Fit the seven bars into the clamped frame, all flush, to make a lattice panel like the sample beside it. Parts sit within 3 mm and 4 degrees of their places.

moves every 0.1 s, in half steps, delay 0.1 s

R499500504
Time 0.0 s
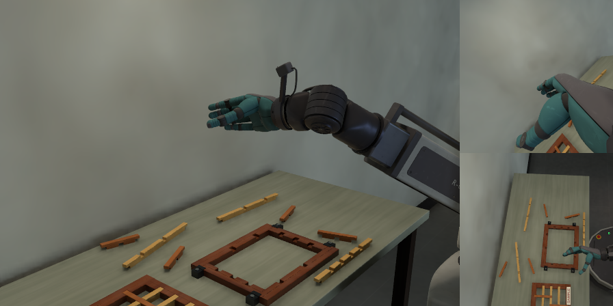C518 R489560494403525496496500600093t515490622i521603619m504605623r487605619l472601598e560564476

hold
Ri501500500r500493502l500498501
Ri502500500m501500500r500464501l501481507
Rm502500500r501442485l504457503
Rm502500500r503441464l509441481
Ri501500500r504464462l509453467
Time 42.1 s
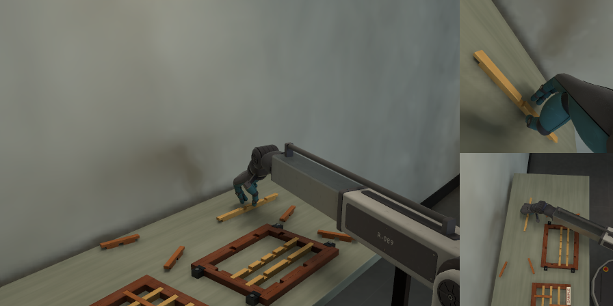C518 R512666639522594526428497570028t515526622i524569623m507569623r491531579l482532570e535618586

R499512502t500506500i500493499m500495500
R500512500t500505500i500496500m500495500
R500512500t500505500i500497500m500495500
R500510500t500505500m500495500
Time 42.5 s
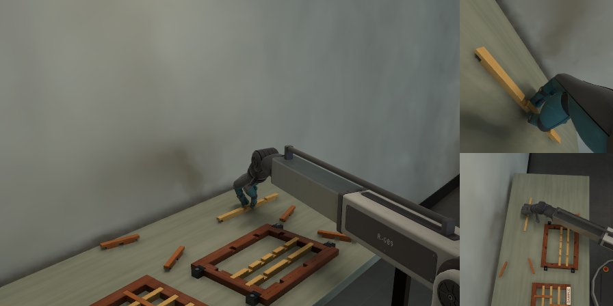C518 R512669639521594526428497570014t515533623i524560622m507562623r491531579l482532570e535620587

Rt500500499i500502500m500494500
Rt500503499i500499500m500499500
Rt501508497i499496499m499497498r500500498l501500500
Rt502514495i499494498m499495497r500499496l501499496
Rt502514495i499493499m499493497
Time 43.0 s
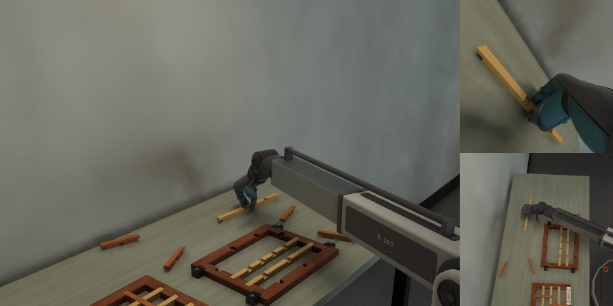C518 R512670639521594526428497570011t515534622i524560622m507560623r491531578l482532570e535621587

Rr500499496l502499496
Rr500499496l502500496
Rr500499496l501500496
Rm500494497r500499496l501499496
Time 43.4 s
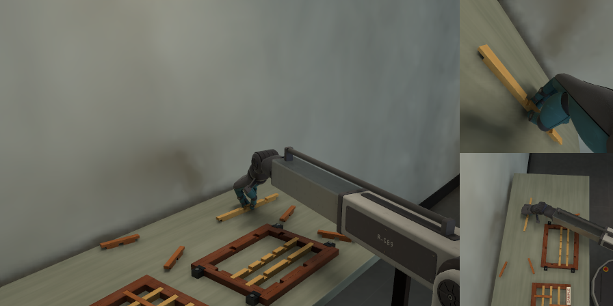C518 R512670639521594526428497570010t515535622i524559622m506559623r491530574l484531564e535621587

Rr500499496l500499496
R500496500r500499496
R500484500r500499496l500500498
R499470496r500500496l500501498
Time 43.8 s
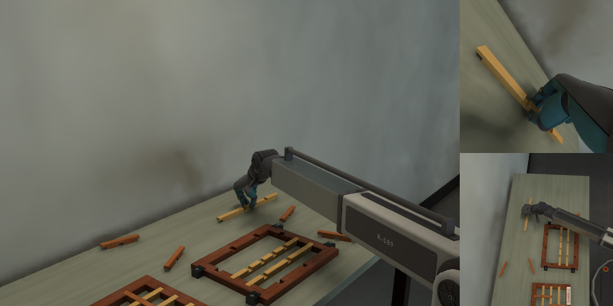C518 R512669639521594526428497570010t515535622i524559622m506559623r492529569l484530559e535621587

R494454482
R490448460500498500500t501513496r500500496
R487456432
R487470410500498500500
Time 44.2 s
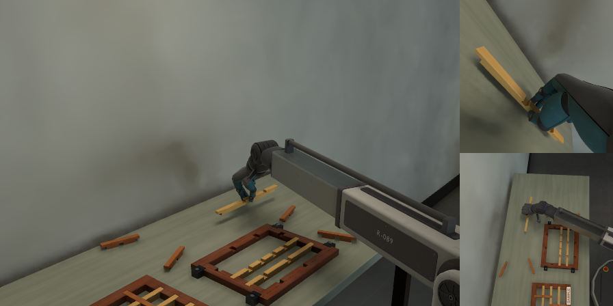C518 R511660633521594526428497569010t515534622i524559622m506559623r492528565l483531556e534614583

R486484397500498500500
R487496393
R489500394498498499500
R493500393
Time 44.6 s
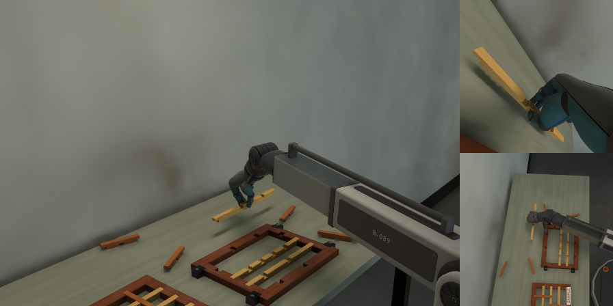C518 R508657611521594527427497568010t514534622i524559622m506559623r492528565l483531556e534610563

R497500392498496499500
R501500393
R503500393
R507504396498498499500
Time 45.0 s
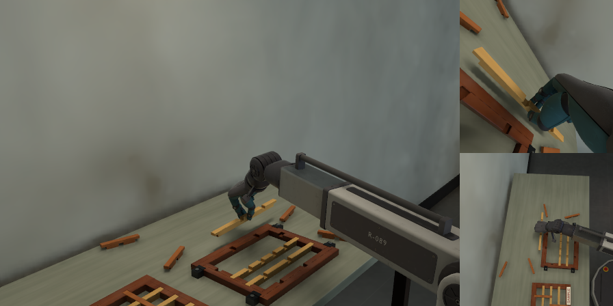C518 R508657588520594527426497567010t514534622i524559622m506559623r492528565l483531556e535610541

R509510401
R509516409498498499500
R510520424
R509522442498498499500
